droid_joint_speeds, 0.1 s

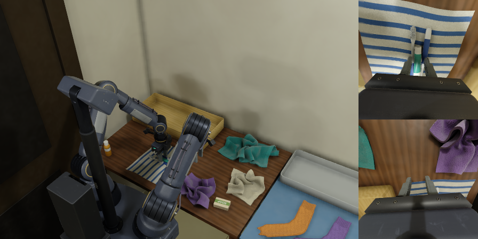R joints -14 42 2 93 -26 54 -57, 495 -97 71, 0 0 -100, -100 1 0, 36. L joints -10 43 11 105 -39 46 -42, 438 83 27, 0 0 -100, 100 0 0, 32. Torso joints 493. Base. Camera -607 -828 1376, 62 47 -63, 57 -82 -5

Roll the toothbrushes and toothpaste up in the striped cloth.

[-0.02, 0.04, 0.00, -0.04, 0.00, 0.01, 0.02, 0.67, 0.02, -0.11, 0.06, -0.03, 0.08, 0.14, -0.08, 0.71, 0.000, 0.000, 0.000, 0.00]
